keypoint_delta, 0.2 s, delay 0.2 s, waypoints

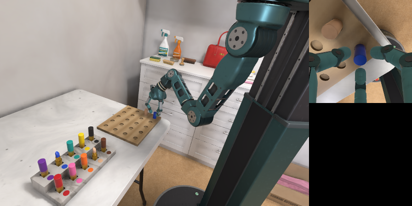R 68 495 850, 0 100 0, 99 0 -12, 35, tips 0 -25 152, 22 13 152, -22 13 152. Base. Camera 551, 6 46 89, 99 -12 0

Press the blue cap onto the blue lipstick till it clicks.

R499510501513501498487501502t500508500i494497500m506497500 B500500500
